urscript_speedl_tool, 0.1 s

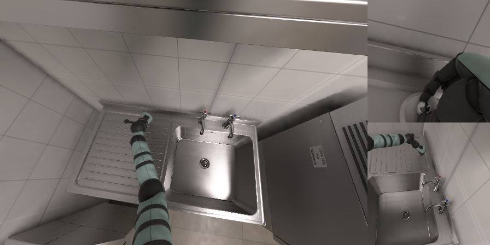R -291 802 350, -37 93 9, 34 4 94, 5, tips 13 31 124, 22 59 125, 5 44 68, -11 40 60, -27 38 55. Base. Camera 1135, 0 92 38, 100 0 0

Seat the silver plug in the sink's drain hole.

speedl(in_tool([-0.027, -0.011, -0.090, 0.00, 0.00, 0.00]), a=5)
rq_move(255)
set_thumb([0.012, 0.004, -0.004])
set_index([0.000, 0.000, 0.000])
set_middle([0.000, 0.000, -0.018])
set_ring([0.000, 0.010, -0.018])
set_little([0.000, 0.010, -0.017])
set_base([0.000, 0.000, 0.00])
